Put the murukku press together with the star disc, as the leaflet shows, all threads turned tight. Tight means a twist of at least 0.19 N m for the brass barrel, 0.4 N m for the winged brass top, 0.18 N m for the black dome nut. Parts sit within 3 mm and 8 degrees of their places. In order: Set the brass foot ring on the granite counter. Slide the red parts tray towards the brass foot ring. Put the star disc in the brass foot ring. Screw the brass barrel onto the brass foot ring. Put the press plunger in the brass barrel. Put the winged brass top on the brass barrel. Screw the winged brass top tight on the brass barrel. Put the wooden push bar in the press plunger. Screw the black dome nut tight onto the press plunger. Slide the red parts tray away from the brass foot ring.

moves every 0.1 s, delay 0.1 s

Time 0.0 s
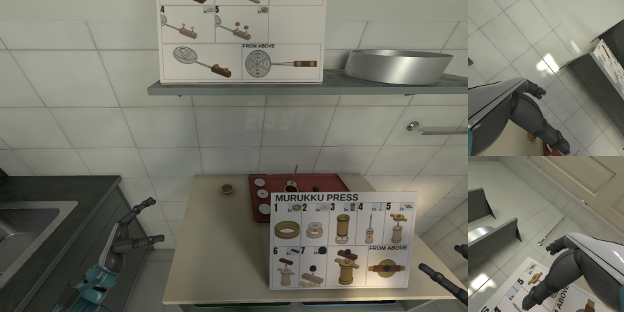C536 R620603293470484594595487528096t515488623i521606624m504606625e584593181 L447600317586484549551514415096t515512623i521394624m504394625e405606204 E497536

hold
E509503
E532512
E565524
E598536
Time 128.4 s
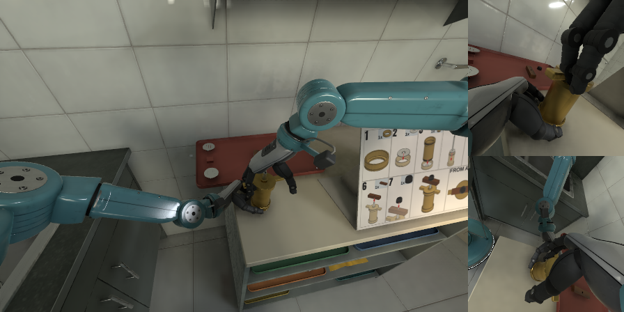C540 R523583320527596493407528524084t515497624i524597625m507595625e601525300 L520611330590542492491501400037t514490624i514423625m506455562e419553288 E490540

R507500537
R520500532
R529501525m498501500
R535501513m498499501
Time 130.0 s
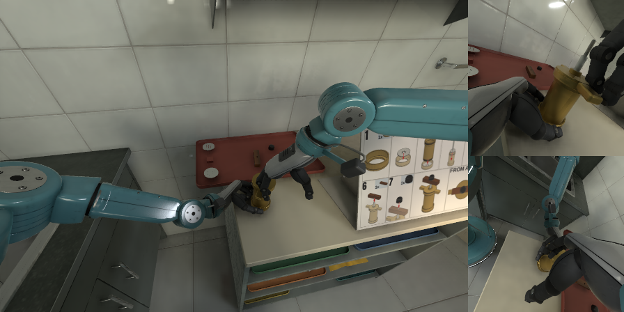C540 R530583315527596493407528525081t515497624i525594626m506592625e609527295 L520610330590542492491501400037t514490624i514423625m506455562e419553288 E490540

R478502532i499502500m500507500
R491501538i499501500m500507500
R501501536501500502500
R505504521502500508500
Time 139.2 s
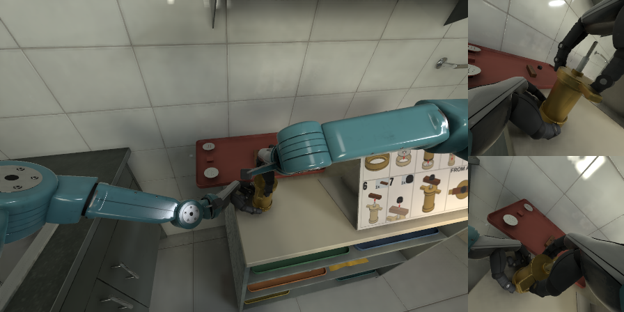C540 R521588329499600501494499600057t515510624i523581625m507583625e596530304 L519610329590542491491499400035t513487624i515419625m506455563e418552288 E490540

Rt504535493i498484498m499488498 Lt500501500i500499500
Rt500535493 Lt500501500i500498500
Lt501505500i500495500m500500504
Rt498534493m501489498 Lt501504500i500496500m500500506
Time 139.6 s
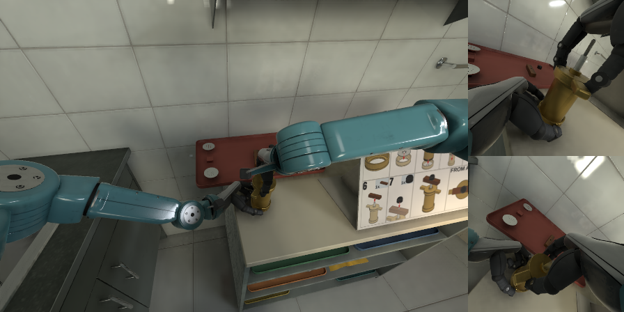C540 R521588329499600501495499600056t524510624i522581625m505581625e596530304 L520610329590542492491499400039t514490624i515416625m507456563e419552288 E490540

Rt497534493 L501501501i500499500m500500506
L503501501500499500500t501500500i500502500m500500506
Rt496534493i500484498 L505501500t500499500m500500505e504502500
L506500500501499500500t500498500m500501504e503504500
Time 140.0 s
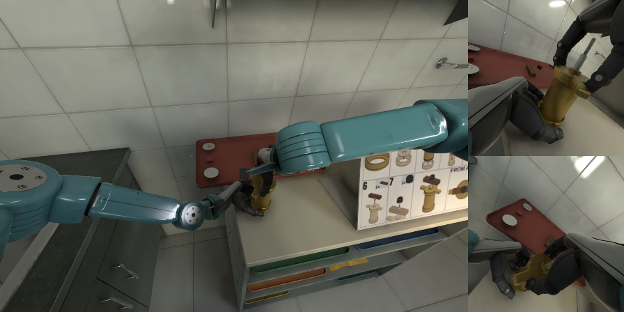C540 R521588329499600501496499600056t523510624i522581625m505581625e596530304 L520611329590542493492500400044t515493624i515414625m507456570e419552288 E490540

Rt496534493 L507500500m500500504e503504500
hold
Lm499499505
hold
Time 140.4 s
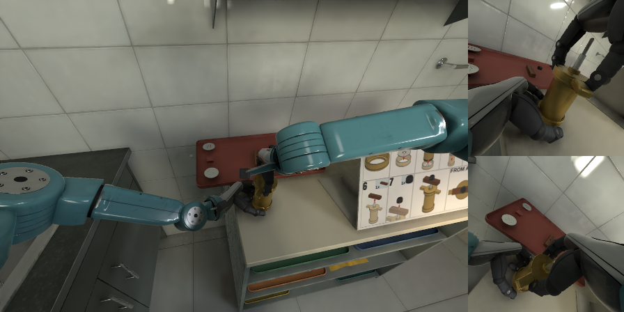C540 R522588329499600501496499600057t516511624i523581625m505583625e596530304 L521611329590542494493500400041t515492624i515415625m507457571e420553288 E490540

Lm499499505
Lt500497500i500503500m500499505
Lt500495500i500505500m500499503
Rm501485497 Lt500495500i501500500
Lt500496500i500499500
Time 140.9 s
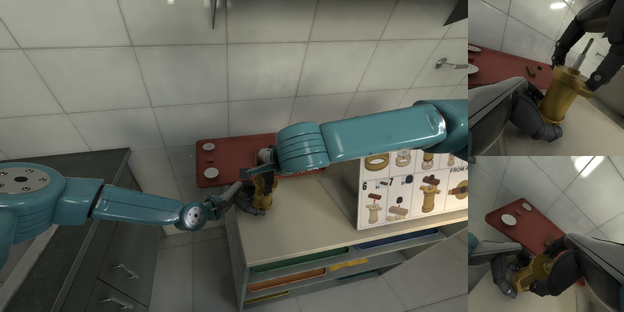C540 R522588329499600501497499600057t515511624i523581625m505583625e596530304 L521611329590542494493501400038t515489624i515416625m506458572e420553288 E490540

Lt501493500i501508500
Lt502477497i502525497m501499500
Lt503462490i504539490m501499498
Lt504458487i505542487m500500497
Lt504457486i505543486m500500497
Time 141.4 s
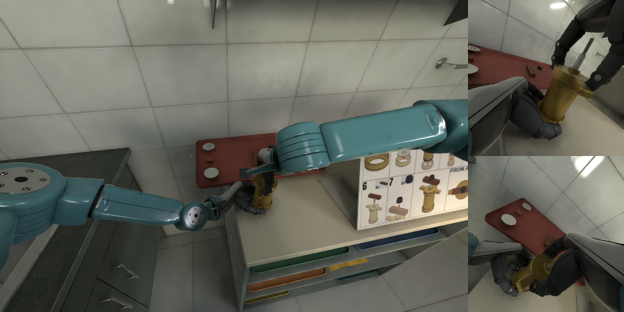C540 R521588329499600501497499600057t515511624i523581625m506583625e596530304 L521611329590542494493501400034t515486624i515418626m507456570e420553288 E490540

Lm500500497
Lm500500497
Rt500533493m501486498 Lm500500497
hold
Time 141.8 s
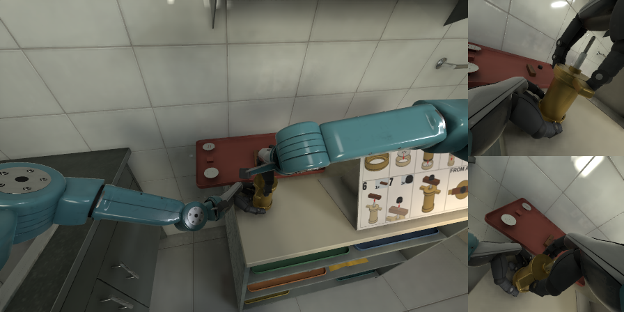C540 R522588329499600501497499600057t516510624i523581625m506583625e596530304 L521611329590542494494499400033t517486624i520418626m506456566e420553288 E490540

hold
R500505499499507500500 Lm500499498
R500505499499514500500
R499505499499514500500
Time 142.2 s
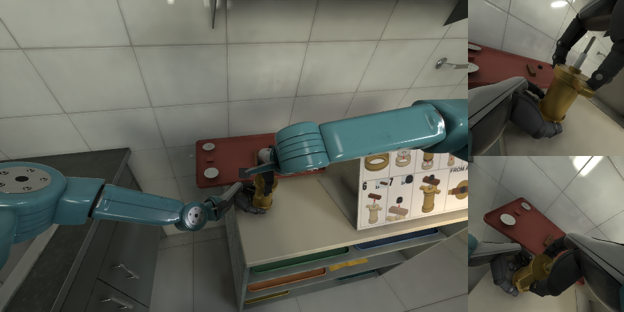C540 R522588329499600501501499600057t514511624i523581625m506583625e595530305 L521611329590543494494499400033t517486624i520418626m506456564e420553288 E490540

R499505500499511500500
R500505500499507500500t508532494m499484497
Lt504458486
Rt511533494
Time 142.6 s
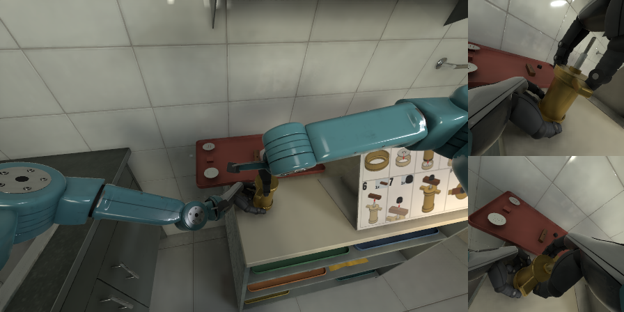C540 R521588329499600501516499599057t508511624i524581625m507584625e590531307 L522611329590543493493499400034t516485624i520418626m506455563e420553288 E490540

hold
Rt512533494
R500503500t506517499i499492500m500492499 Lt502478496i499523496
R500500500t499500500i500499500m500500501 Lt500501500i499500500
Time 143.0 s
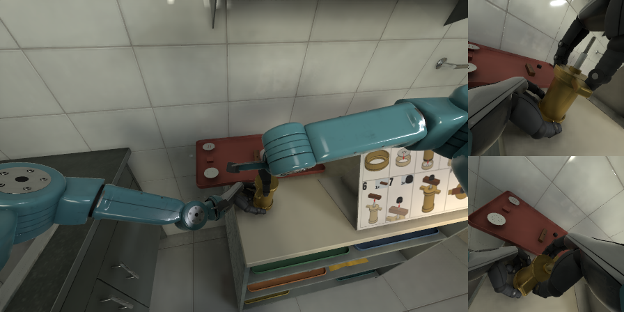C540 R521588329500600501516499599057t509511624i524581625m507584625e590531307 L522611329590543493492499400034t516485624i520418626m506455563e420553288 E490540

R500499500498498500500t499499500i500501500m500501500 L499497501i500499500
R500499499499492500500t500499500i500502500m500502500 L492494501t500501500i501499500
R500488500500493500500t501499500i500502500m500502500 L486491501t501501500i502499500
R499469501501499501500t500498500i500502500m500502500e501481495 L484489501t501501500i501498500
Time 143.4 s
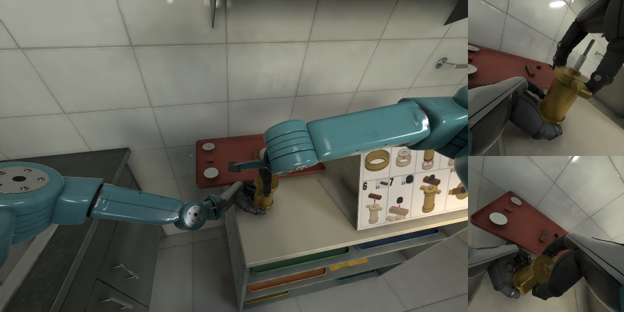C540 R521588329500600500511500599061t508508624i524583625m507586626e592530306 L521610329590542493493500400038t516489624i519416626m506455563e419553288 E490540

R493462508502510502500t503491500i500508500m500507500 L486488501t500509500i499491500m500501504
R485472518504520504500t504493500 L488486501t500512500i497489500m500502507
R477489526506526505500t505496500m499503500 L490485501t499509500i496493500m500501509
R474501531507528506500m499499499e453500514 L492484501t499503500i497499499
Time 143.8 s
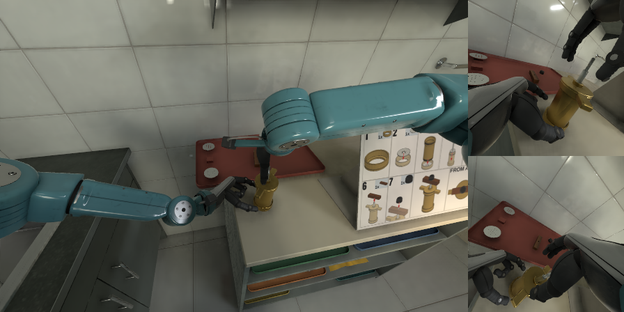C540 R518575333497600504523497597075t511502624i524590625m507593626e587524307 L515605329590542494493501400049t516496624i519408626m506457566e413549287 E490540

R475508531507528506500t502501500e453496510 L494487500i498502499m500499504
R479510531507528506500m500499500e456499507
R485511531507529506500t501501500e461508506 Lm500500502
R492513531507529506500e466514505 L500500500
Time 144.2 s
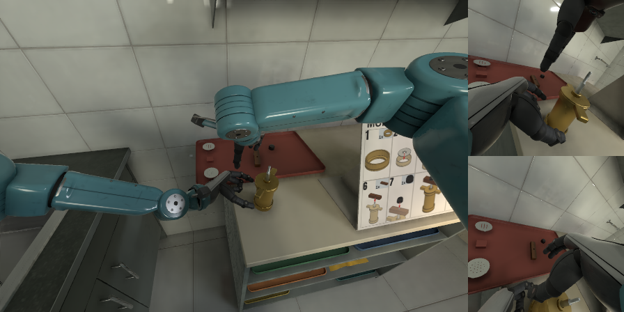C540 R509577344492599513556493583075t514502624i524591625m506592625e568523311 L512600329590542494493501400052t515499624i516407625m506457573e410544285 E490540

R501514530507528505500e475514503
R509514529507528505500
R518514528507528506500
R526515528508529506500
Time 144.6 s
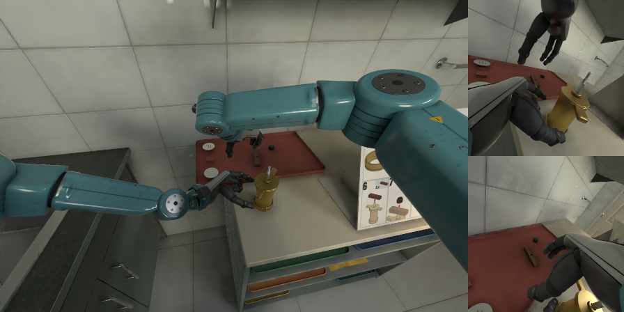C540 R508583359493596527588493547074t515502624i524591625m506592625e557529313 L512600329590542494493500400052t515499624i515407625m506457574e410544286 E490540

R531515528508529506500
R533515527507528505500
R526511521505522504500
R513506510503511502500
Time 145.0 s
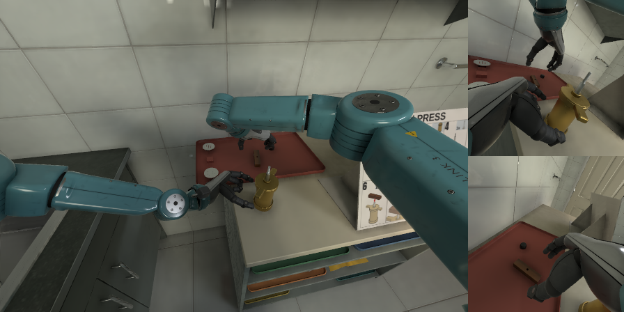C540 R520589371499592539600498506074t515502624i524591625m506591625e555536313 L512600329590542494493501400052t515499624i515407625m506457574e410544286 E490540

hold
hold
hold
hold
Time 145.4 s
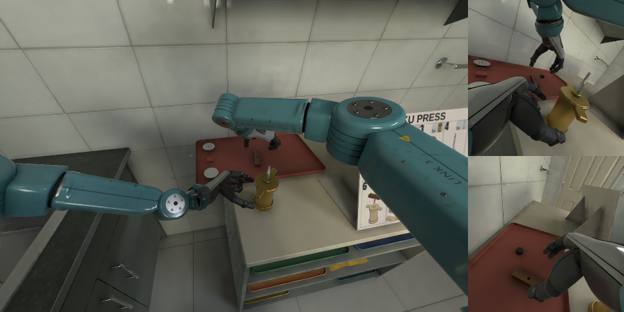C540 R523590374501591541600500496074t515502624i524591625m506592625e554538313 L512600329590542494493501400052t515499624i515407625m506457574e410544286 E490540

Rt500498501i498502501m500494499
Rt500494501i496507501m499477491
Rt500489500i493511499m499457470
Rt500489499i493510498m500462456
Rt501492498
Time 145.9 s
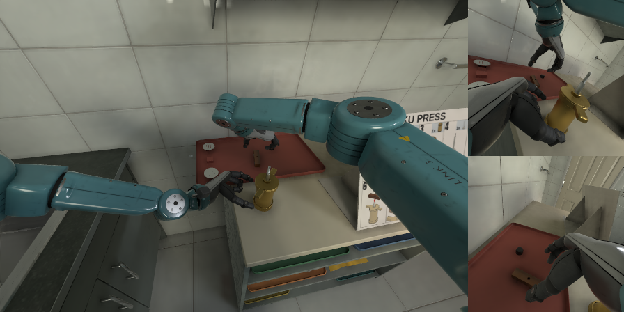C540 R523590374501591541600500497071t515495625i520599626m505564613e554538313 L512600329590542494493500400052t515499624i515407625m506457574e410544286 E490540

hold
Rm500498493
Rm500500495
Ri500502499m500500496
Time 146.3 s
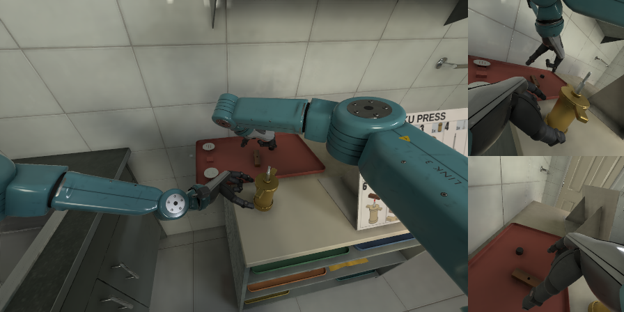C540 R523590374501591541600500497071t515488623i515604624m506543578e554538313 L512600329590542494493500400052t515499624i515407625m506457574e410544286 E490540

hold
hold
Ri500503499
hold
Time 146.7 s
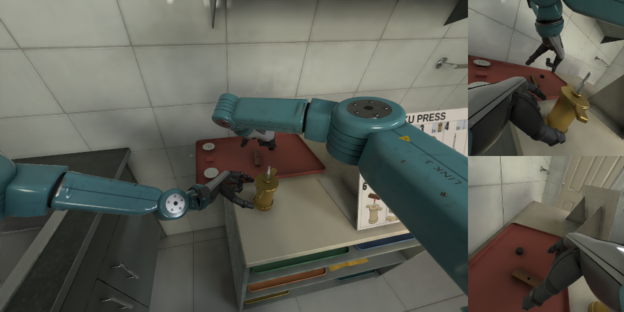C540 R523590374501591541600500497070t516488623i515602625m506543574e554538313 L512600329590542494493501400052t515499624i515407625m506457574e410544286 E490540

hold
hold
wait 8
R500504502t500508501i500496501
R500508503t500513501i500491501
